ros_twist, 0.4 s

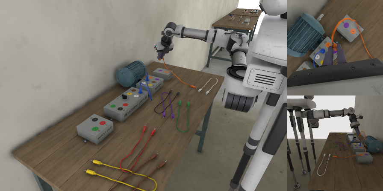R 764 -360 210, 38 -27 -89, -58 -82 0, 12. Base. Camera 232 741 646, 44 -73 -52, -86 -52 0

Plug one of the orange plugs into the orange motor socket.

twist: {linear: {x: 0.077, y: 0.047, z: -0.075}, angular: {x: -0.26, y: -0.46, z: 0.50}}
gripper: {position: 0.000}
cmd_vel: {linear: {x: 0.000, y: 0.000}, angular: {z: 0.000}}
